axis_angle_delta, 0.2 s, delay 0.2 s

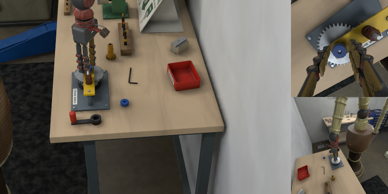R 515 56 99, 0 -1 -100, -79 -61 1, 42. Camera 69 -1293 1181, 34 67 -66, 90 -44 1

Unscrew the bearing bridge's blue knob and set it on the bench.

position: -0.1 0.0 -0.1; rotation: 0.00 0.00 -1.00 52.9
